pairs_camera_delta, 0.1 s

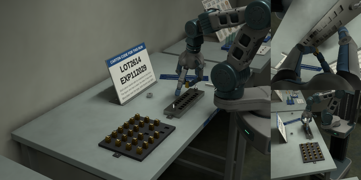R 229 -34 1537, -5 81 58, -84 -35 42, 9, tips 0 -14 156, 98 0 156, 0 14 157, -98 0 156. Base. Camera 1604, -3 -91 -42

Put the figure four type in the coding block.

position x=+4 y=+13 z=+13 rotation rx=+0.3 ry=+0.1 rz=+0.0 grip=-9 thumb thumb_x=+0 thumb_y=+25 thumb_z=-17 index index_x=+0 index_y=+0 index_z=+0 middle middle_x=+0 middle_y=-39 middle_z=-32 ring ring_x=+0 ring_y=+0 ring_z=+0 | base forward=+0 left=+0 turn_left=+0.0
